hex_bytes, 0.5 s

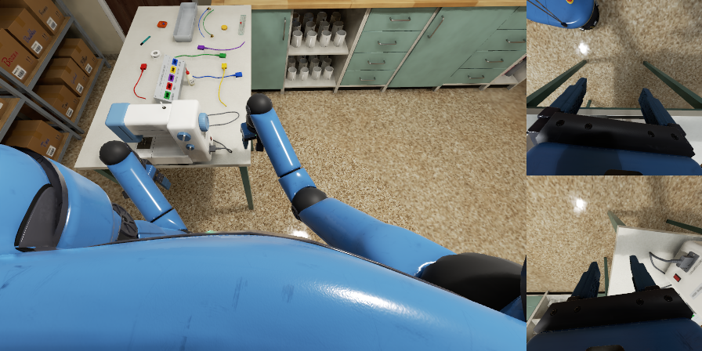R -41 689 455, -13 99 9, -94 -9 -33, 54. L -415 725 295, 0 100 0, -99 0 14, 94. Camera 1598, 0 91 41, 100 0 0

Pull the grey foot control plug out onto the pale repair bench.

76E97F80070B7243DF898800800800800800800000
